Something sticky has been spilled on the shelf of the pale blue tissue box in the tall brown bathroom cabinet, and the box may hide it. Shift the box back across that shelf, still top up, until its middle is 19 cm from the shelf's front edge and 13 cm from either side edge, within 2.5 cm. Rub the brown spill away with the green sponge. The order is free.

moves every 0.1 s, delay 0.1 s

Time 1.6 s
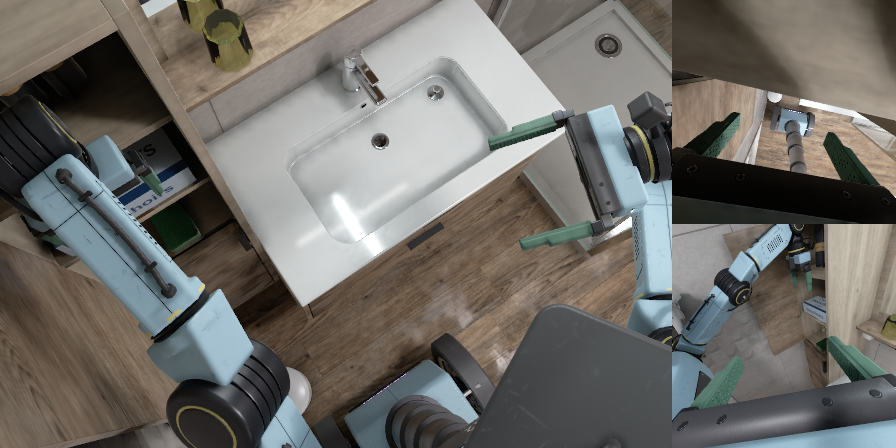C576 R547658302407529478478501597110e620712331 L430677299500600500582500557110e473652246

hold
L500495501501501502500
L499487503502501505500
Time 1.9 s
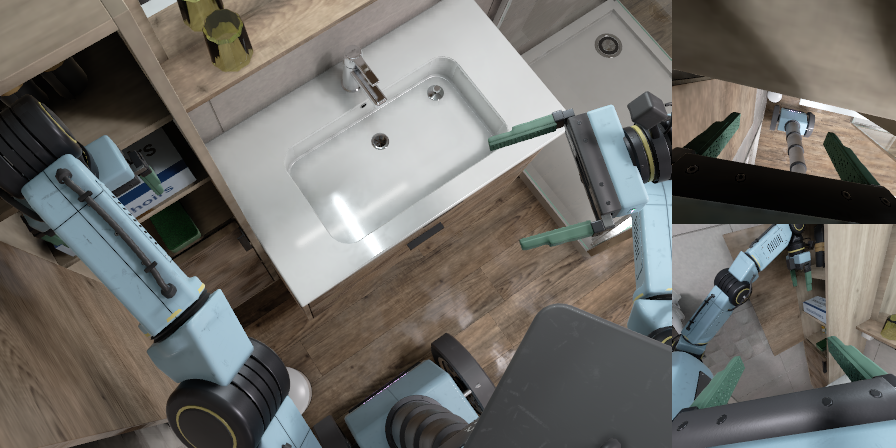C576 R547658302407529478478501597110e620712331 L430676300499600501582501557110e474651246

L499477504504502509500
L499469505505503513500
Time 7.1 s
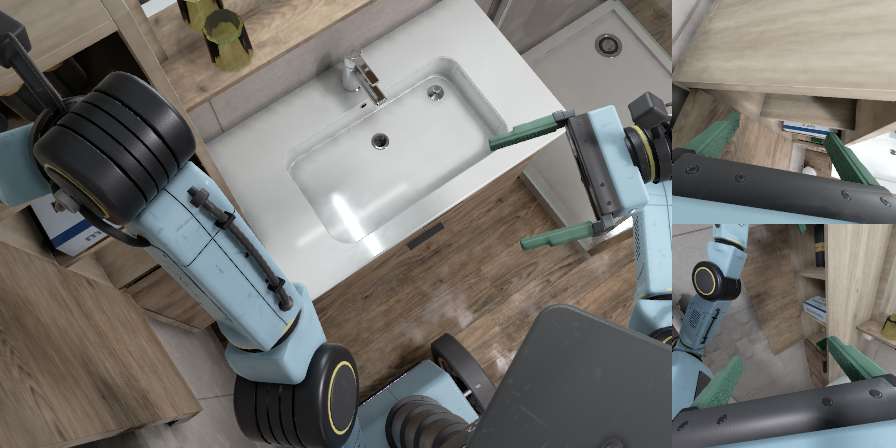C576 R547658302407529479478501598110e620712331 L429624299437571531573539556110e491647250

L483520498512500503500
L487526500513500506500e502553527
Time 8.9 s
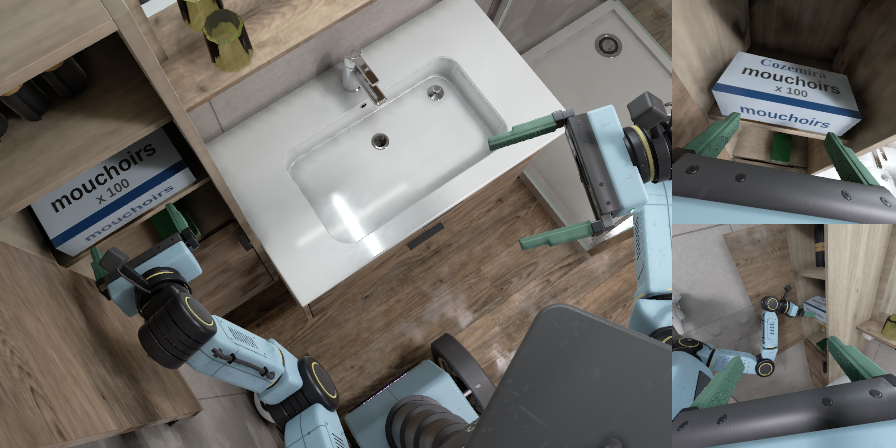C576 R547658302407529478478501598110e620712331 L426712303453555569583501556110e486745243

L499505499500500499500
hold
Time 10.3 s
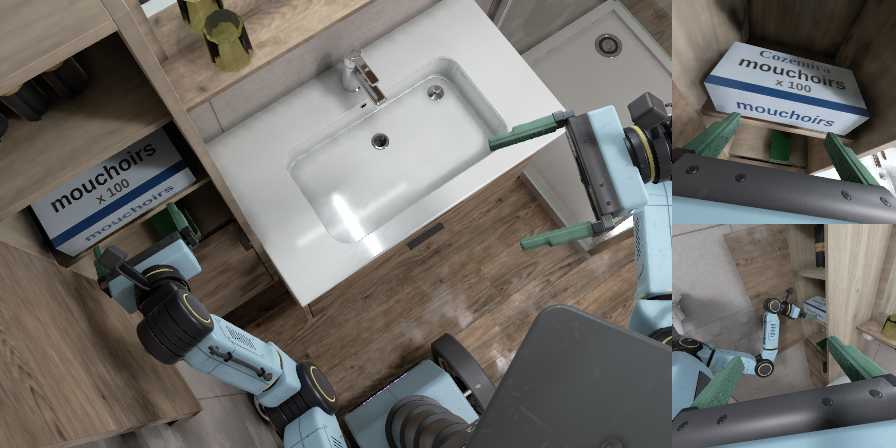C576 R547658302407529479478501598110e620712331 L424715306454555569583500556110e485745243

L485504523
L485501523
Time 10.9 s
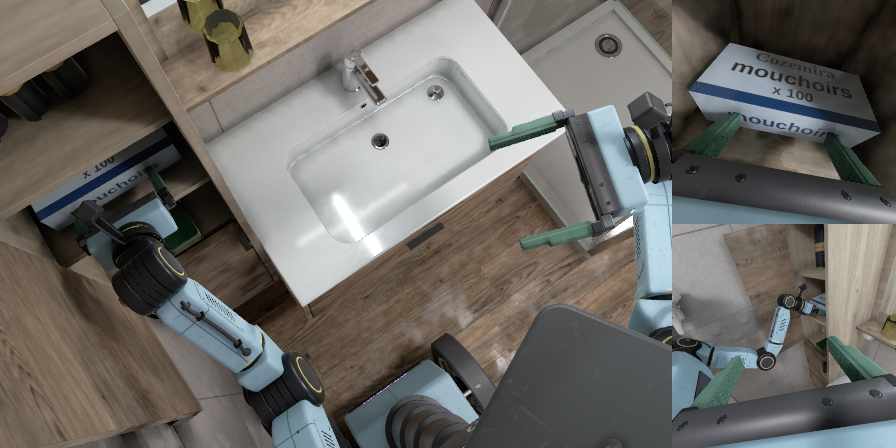C576 R547658302407529479478501598110e620712331 L413716321454555569583500556110e479737247

L484500522
L485499522
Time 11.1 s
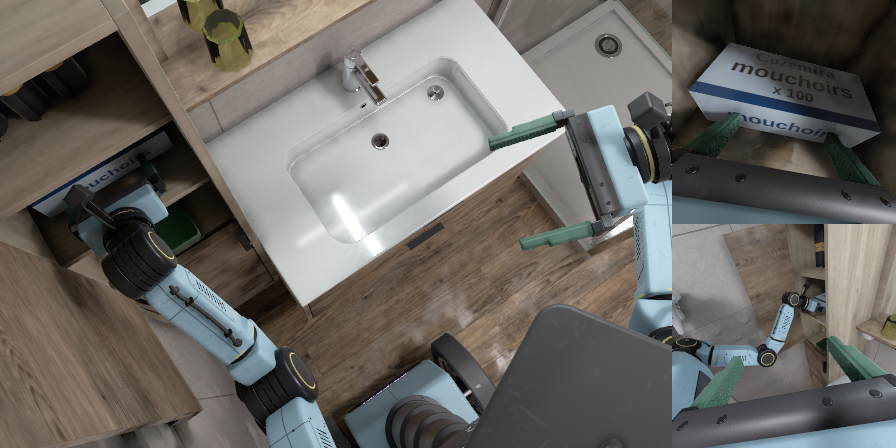C576 R547658302407529479478501598110e620712331 L410716326454555569583500556110e477733248

L485499522
L487499519
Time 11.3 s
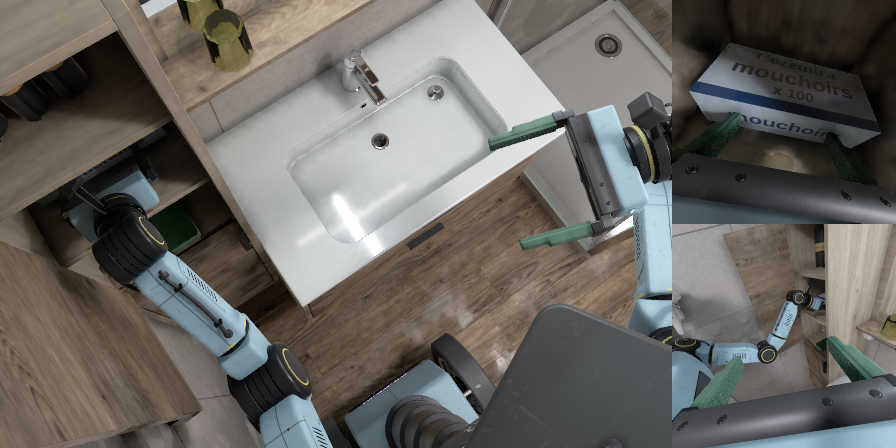C576 R547658302407529479478501598110e620712331 L406716331453555569583500556110e474729250

L490499515
L494499508
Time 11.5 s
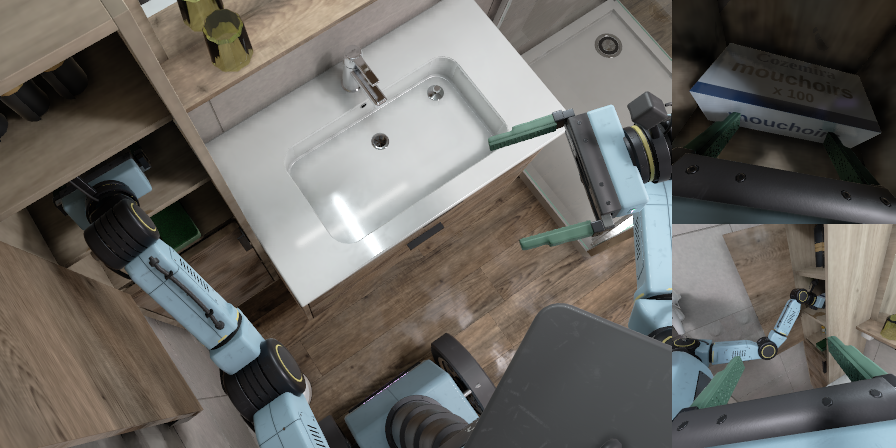C576 R547658302407529479478501598110e620712331 L404716335453555569583500556110e472725251

hold
L500500500
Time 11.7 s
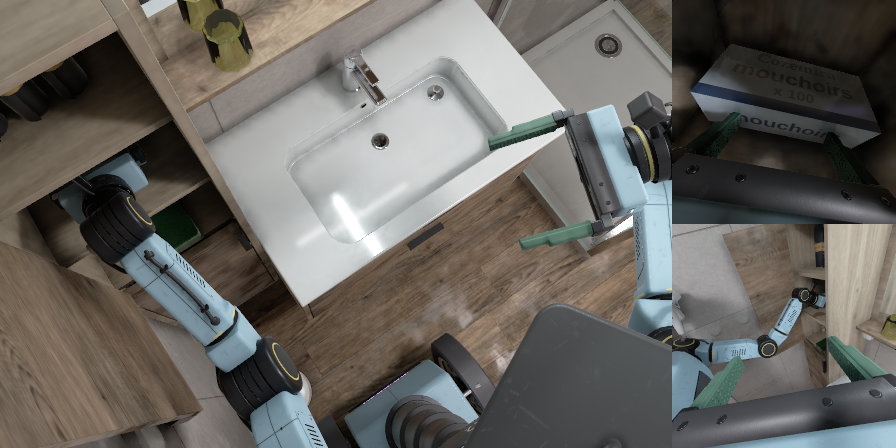C576 R547658302407529479478501598110e620712331 L403715335453555569583500556110e472725251

hold
hold
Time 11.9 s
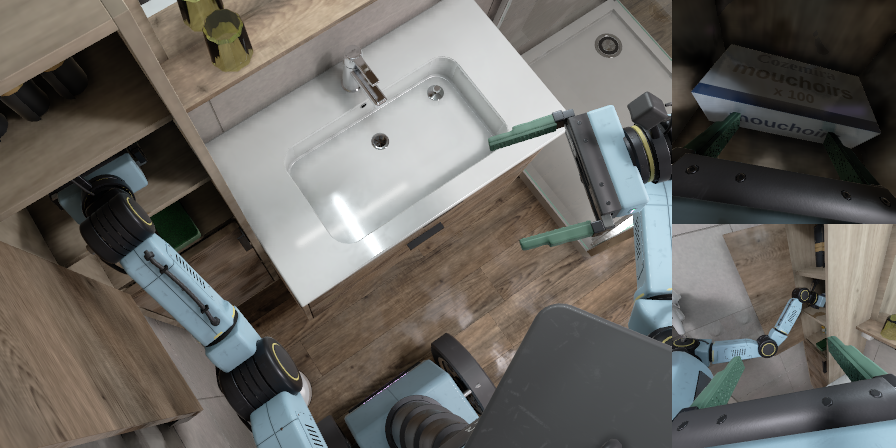C576 R547658302407529479478501598110e620712331 L403715335453555569583500556110e472725251

hold
hold
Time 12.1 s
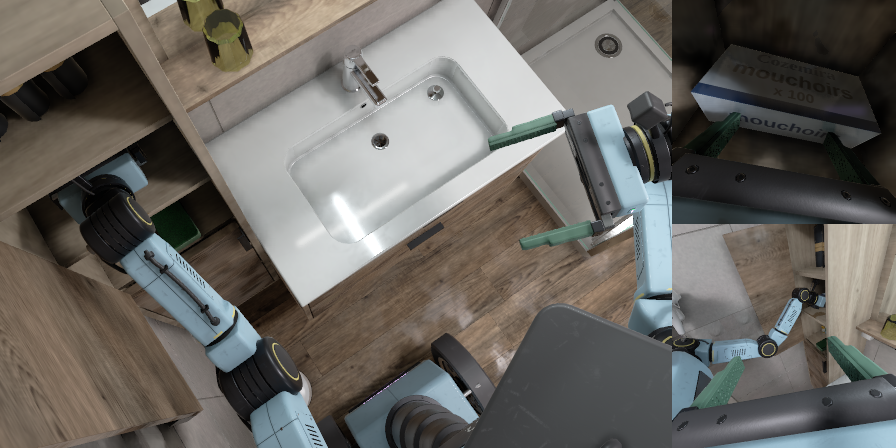C576 R547658302407529479478501598110e620712331 L403716335453555569583500556110e472725251

hold
hold
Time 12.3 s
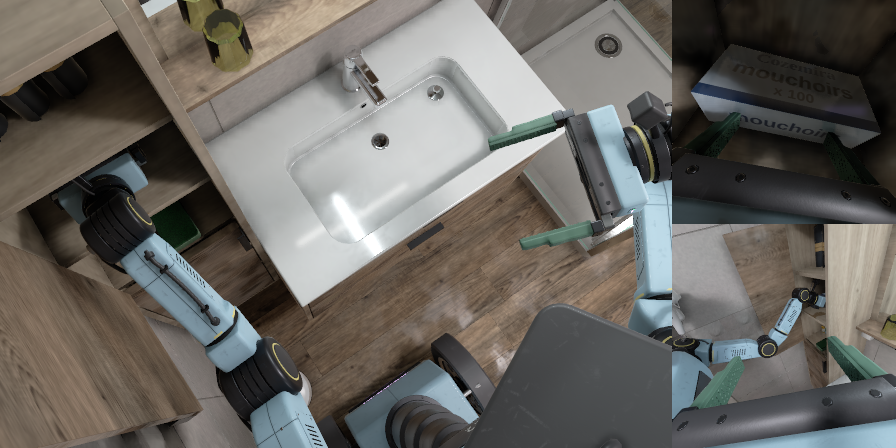C576 R547658302407529478478501598110e620712331 L403716335453555569583500556110e472725251

L507501491
L515501481
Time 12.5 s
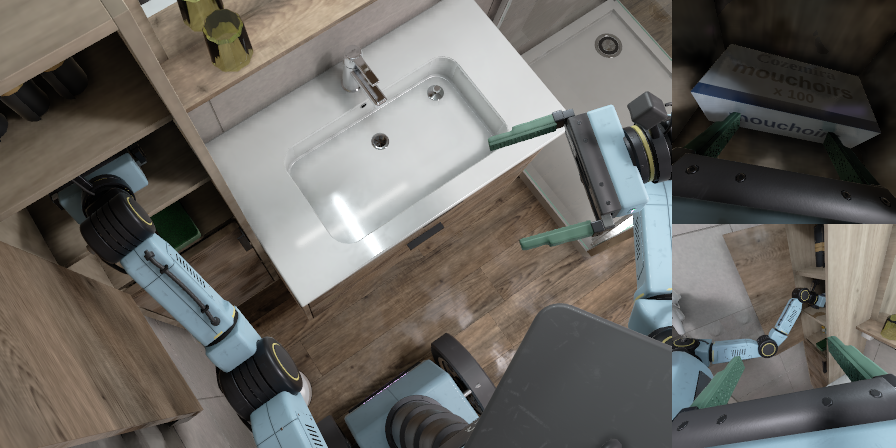C576 R547658302407529478478501598110e620712331 L404716334453555569583500556110e473726250

L522501470
L527501462501499500500
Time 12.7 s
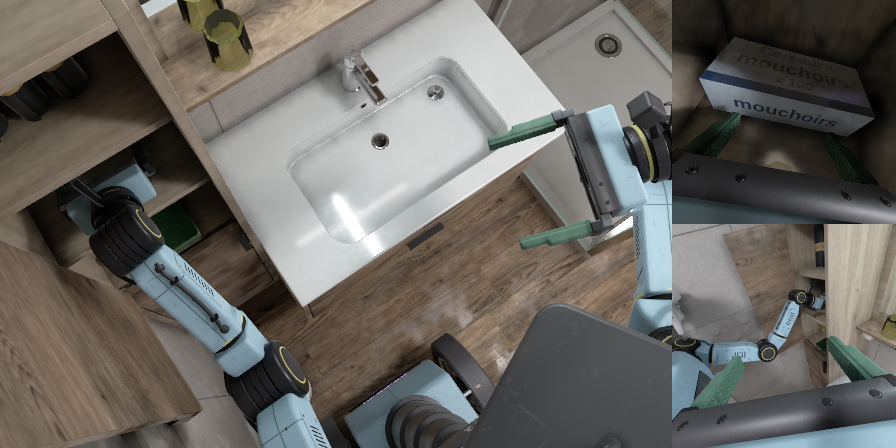C576 R547658302407529478478501597110e620712331 L409716328453555569583500556110e476733249

L530502458
L531504458500499500490e523529488
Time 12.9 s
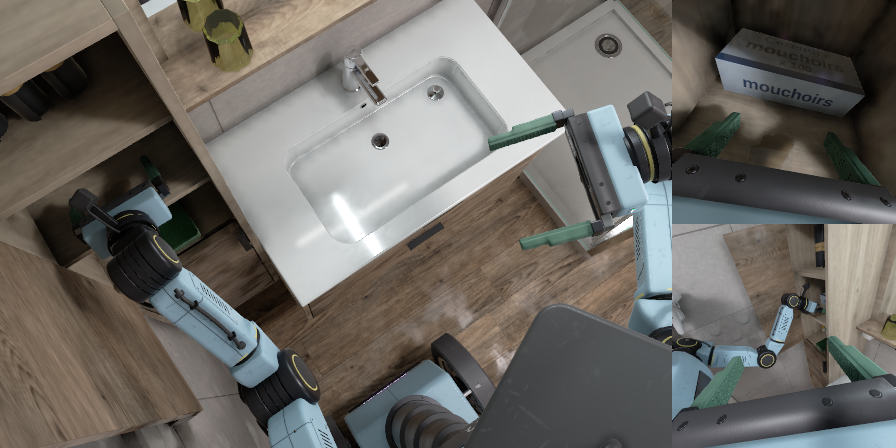C576 R547658302407529478478501597110e620712331 L416716318453554569583500556110e481740246

L530509459e523528485
L529517464499499500500e514531475
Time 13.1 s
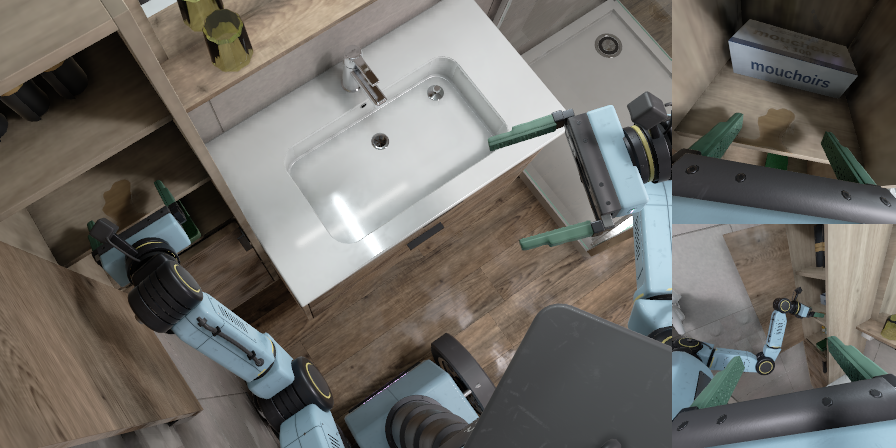C576 R547658302407529478478501597110e620712331 L423718310452554569582500557100e486746242

L522532476e513532470
L514546489499499499500e520530471
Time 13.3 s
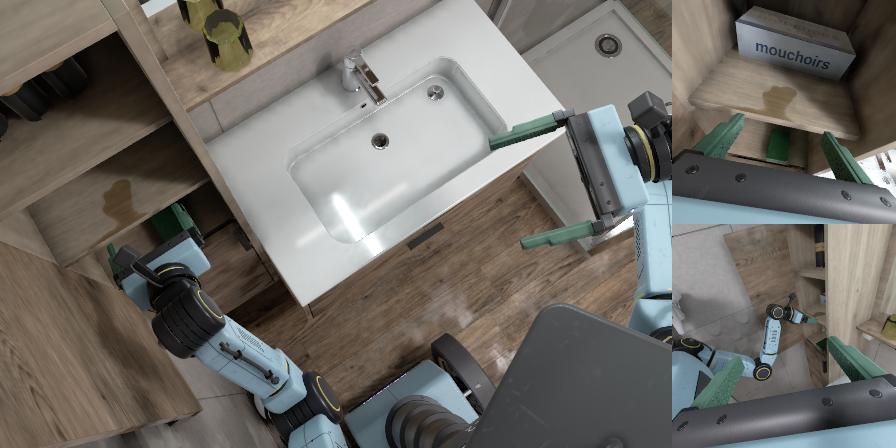C576 R547658302407529478478501597110e620712331 L428724304451554568582501557100e489753236

L509552498499498499500
L507553503
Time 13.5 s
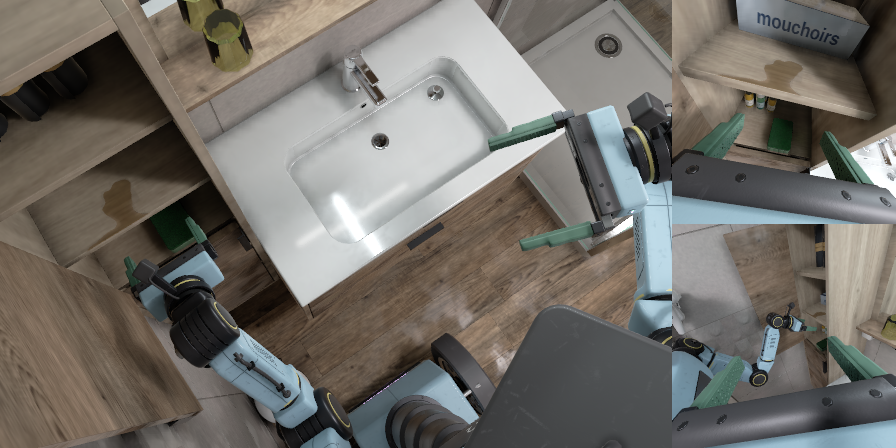C576 R547658302407529478478501597110e620712331 L430736303451555567581500559100e494759230

L505553505499499499500
L503552506499499499500
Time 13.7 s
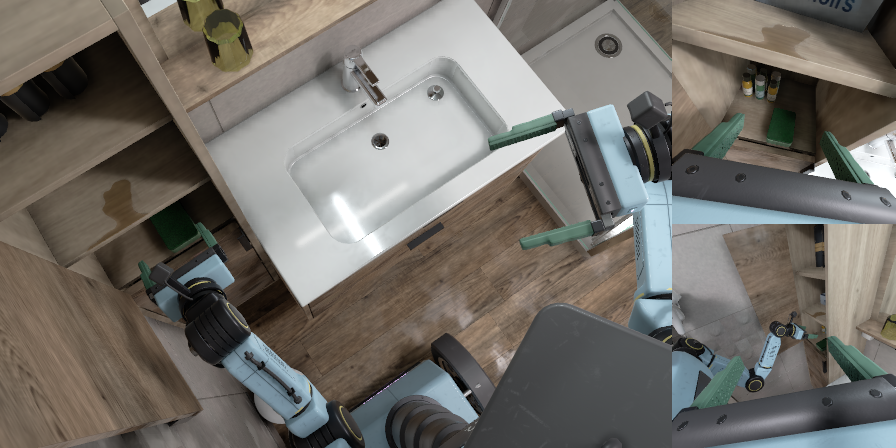C576 R547658302407529478478501597110e620712331 L431747304451556567581500559100e498763225

L499549511499499499500
L496545515
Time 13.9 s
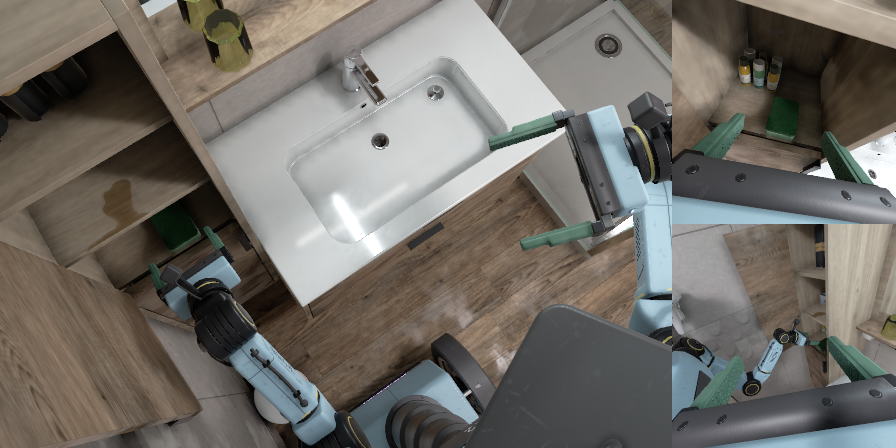C576 R547658302407529479478501598110e620712331 L431758306451557566580500560100e501765222

L494534515
L494521512
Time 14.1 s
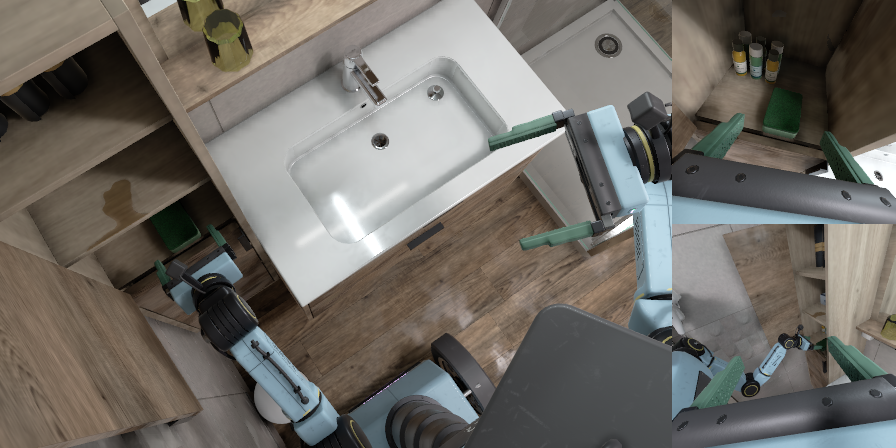C576 R547658302407529479478501598110e620712331 L430767310451557566580500560100e501765221

L496509506500500500500
hold
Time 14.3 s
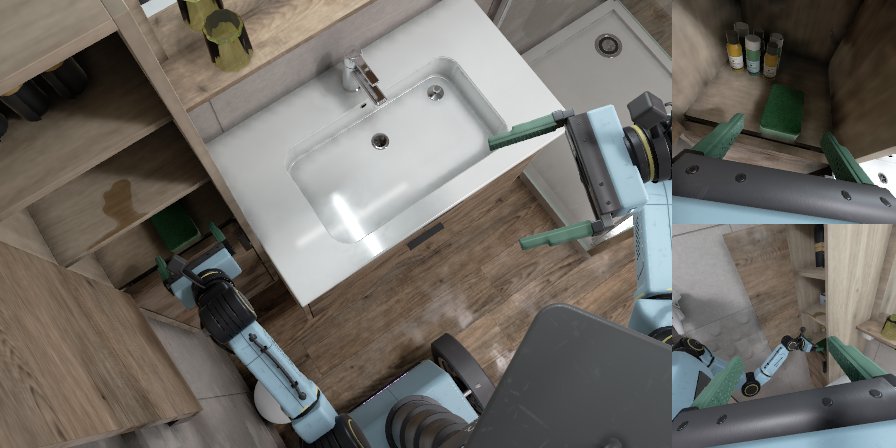C576 R547658302407529479478501598110e620712331 L429769312451557566580500560100e500765222

hold
hold
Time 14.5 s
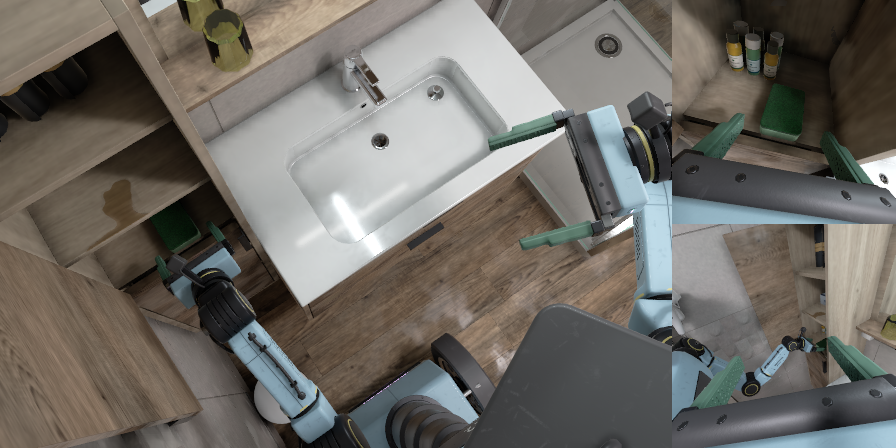C576 R547658302407529479478501598110e620712331 L429769311451557566580500560100e500765222

L496504506
L491509513
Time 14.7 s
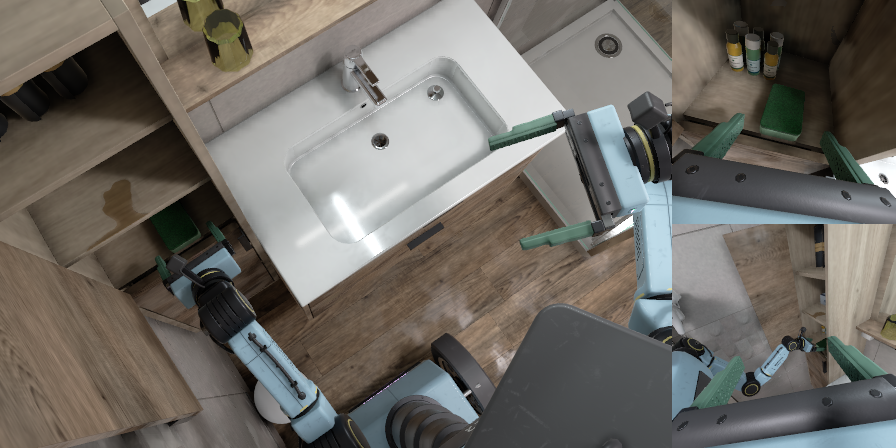C576 R547658302407529479478501598110e620712331 L428770312451557566580500560100e500764222

L486513519
L484514522500500500483
